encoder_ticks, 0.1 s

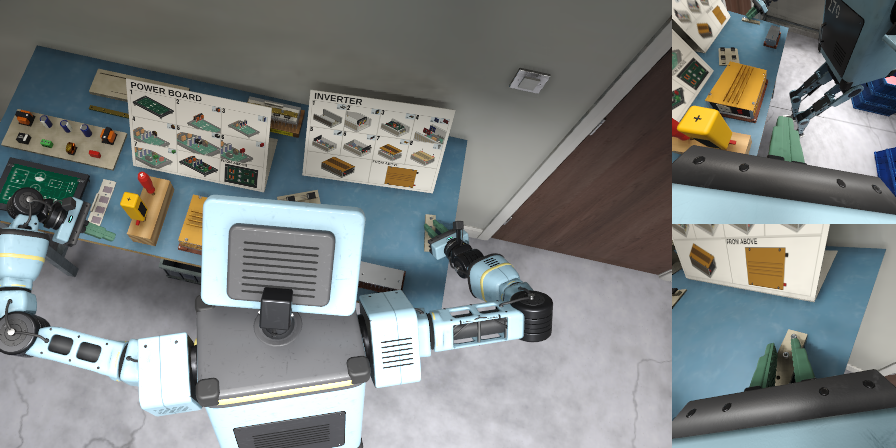R joints 55 98 -83 110 -98 -13 -5, 407 -499 31, 78 24 -57, 30 -95 1, 21. L joints 107 75 -82 81 -37 103 -96, 414 401 258, -29 -77 -58, -94 35 0, 0. Torso joints 450. Base. Camera -147 -10 1738, 33 -11 -94, -15 -99 6
2677,3162,1106,3301,935,1902,1992,21,3266,2897,1110,2972,1626,3225,958,0,450,0,0,2048

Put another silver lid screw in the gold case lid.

2674,3157,1103,3296,936,1897,1989,21,3266,2897,1110,2972,1626,3225,958,0,450,0,0,2048
